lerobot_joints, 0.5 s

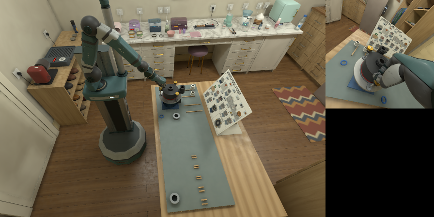R joints -82 11 130 1 12, 103 471 1072, -12 4 -99, 30 95 0, 0, tips 24 47 119, 17 56 124, 7 45 62. Torso joints 720. Base. Camera 985 396 1921, -62 6 -78, 10 99 0
{"j1.pos": -82.0, "j2.pos": 10.8, "j3.pos": 130.4, "j4.pos": 1.1, "j5.pos": 11.8, "grip.pos": 0, "thumb_x.pos": 23.9, "thumb_y.pos": 47.1, "thumb_z.pos": 119.5, "index_x.pos": 17.1, "index_y.pos": 56.0, "index_z.pos": 123.6, "middle_x.pos": 6.7, "middle_y.pos": 44.8, "middle_z.pos": 62.2, "t1.pos": 720.4, "forward.pos": 0.0, "left.pos": 0.0, "turn_left.pos": 0.0}

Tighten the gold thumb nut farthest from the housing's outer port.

{"j1.pos": -81.8, "j2.pos": 10.6, "j3.pos": 130.5, "j4.pos": 1.2, "j5.pos": 11.7, "grip.pos": 0, "thumb_x.pos": 18.7, "thumb_y.pos": 57.4, "thumb_z.pos": 114.9, "index_x.pos": 20.1, "index_y.pos": 35.2, "index_z.pos": 115.1, "middle_x.pos": 6.6, "middle_y.pos": 44.9, "middle_z.pos": 62.1, "t1.pos": 720.5, "forward.pos": 0.1, "left.pos": 0.0, "turn_left.pos": 0.0}
